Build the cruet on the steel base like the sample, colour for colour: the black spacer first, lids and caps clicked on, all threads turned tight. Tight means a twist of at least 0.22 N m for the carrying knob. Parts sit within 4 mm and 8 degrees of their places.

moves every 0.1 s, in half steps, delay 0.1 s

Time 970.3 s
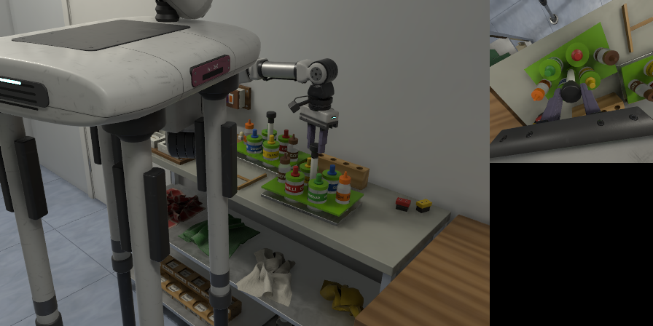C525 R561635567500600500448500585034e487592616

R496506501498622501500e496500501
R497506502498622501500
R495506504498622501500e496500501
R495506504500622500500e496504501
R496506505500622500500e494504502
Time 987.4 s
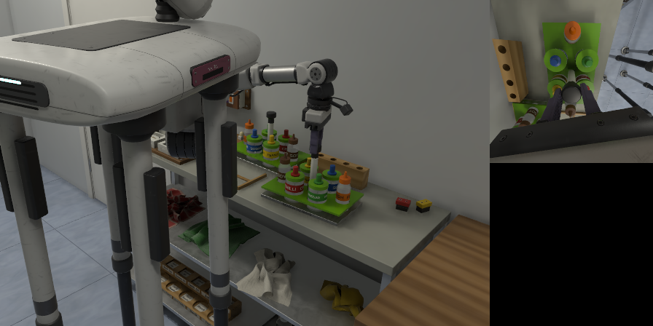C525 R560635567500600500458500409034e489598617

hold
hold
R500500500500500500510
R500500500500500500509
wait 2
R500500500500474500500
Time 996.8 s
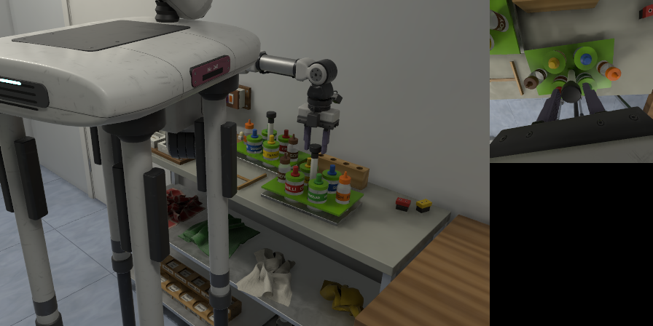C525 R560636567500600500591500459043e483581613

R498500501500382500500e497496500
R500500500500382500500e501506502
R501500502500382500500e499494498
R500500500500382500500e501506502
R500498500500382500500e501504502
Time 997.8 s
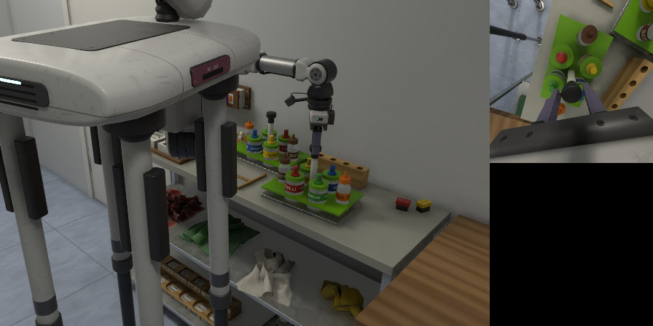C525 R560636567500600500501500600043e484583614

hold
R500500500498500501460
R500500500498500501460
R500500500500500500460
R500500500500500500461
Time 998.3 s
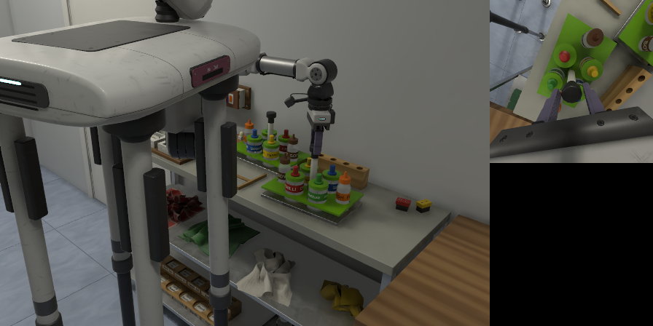C525 R560636567500600499494501600039e484584614

hold
hold
R500500500500526500500
R500500500500568500500
R500500500500604500500
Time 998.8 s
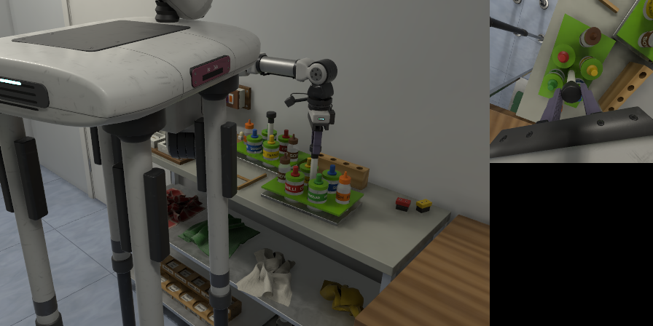C525 R560636567500600500505500600034e484584614

R502500499502618499500
R502500499499620498500e513536507
R502500499499620498500e501512504
R500500500499620498500
R500500500499620498500e497498500
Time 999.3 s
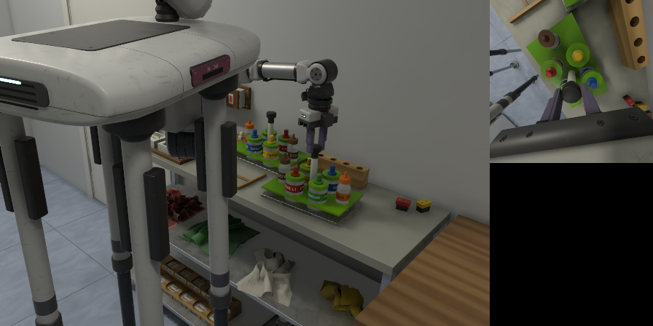C525 R560636567499600500587501550034e487592616

R500500500499620498500
R502500499499620498500e497494500
R502500499499620498500e498502501
R502500499499620498500e497496500
R500500500499620498500e496500501
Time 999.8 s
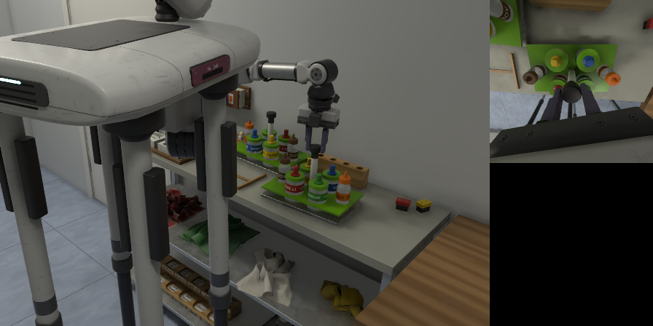C525 R560636567499600500587501451034e487592616

R500500500499620498500
R500500500499620498500e496500501
R502500499499620498500
R502500499499596498500
R502500499497552500500
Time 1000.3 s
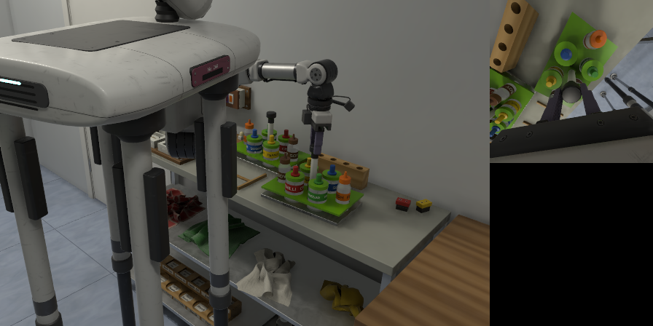C525 R560636567500600501505501400034e487593616

hold
hold
hold
R500500500499504498521
hold
hold
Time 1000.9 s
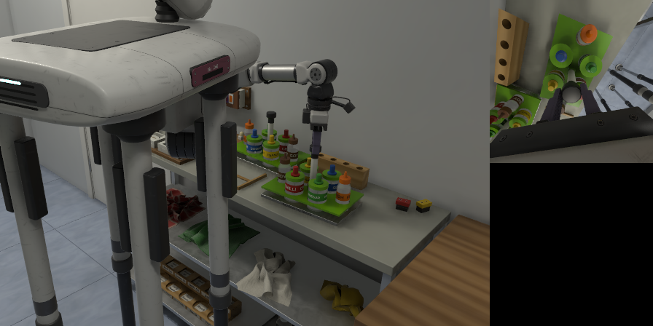C525 R560636567500600500493500400034e488595616

hold
hold
hold
R500490500500502500535
R500470500
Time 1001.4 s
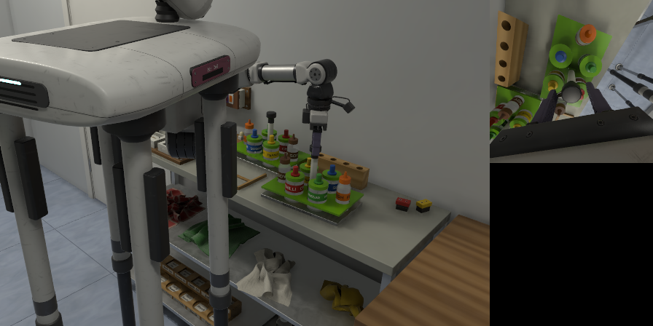C525 R560636567500600500491500400062e487596617

R499446498e501464492
R492426496
R476418485
R455422474
R440434465
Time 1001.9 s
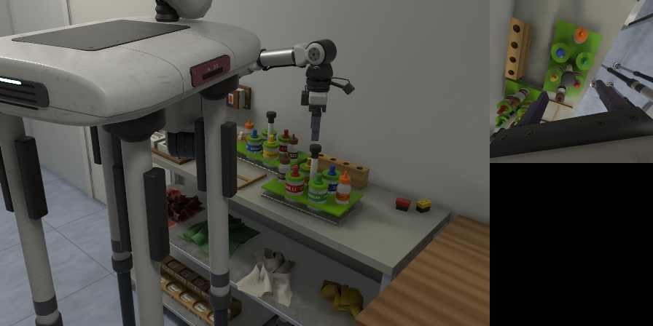C525 R557620565500600500491500400090e487588615

R436446463
R444458467
R458470474
R472482483
hold
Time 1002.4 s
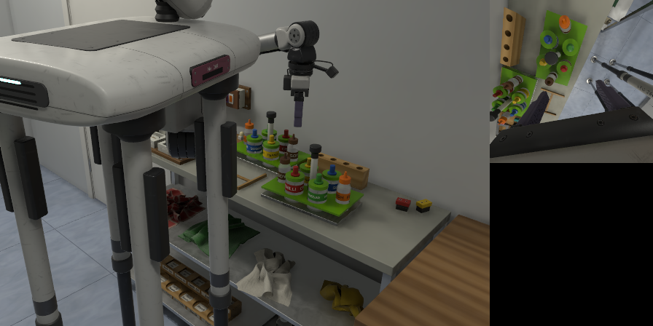C525 R544609557501600500491500400090e481581613

R496498498
hold
hold
hold
hold
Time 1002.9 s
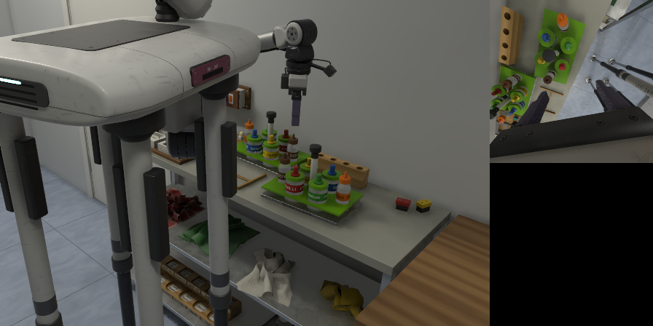C525 R543608556500600500491500400090e480581613

hold
hold
hold
hold
hold
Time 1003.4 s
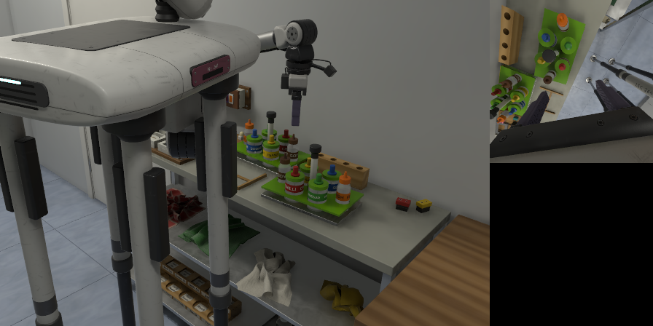C525 R543608556500600500491500400090e480581613

done
